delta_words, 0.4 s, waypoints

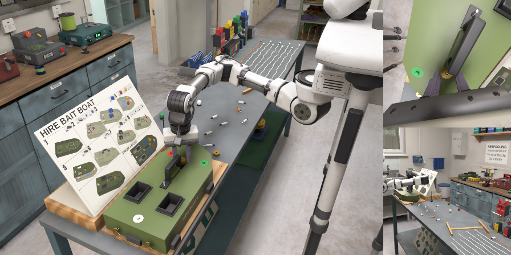R -46 691 862, 0 100 0, -99 0 -17, 32. Base. Camera 790, -1 55 84, 100 2 0

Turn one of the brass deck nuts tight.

R right 1 cw 36 close 8 B500500500
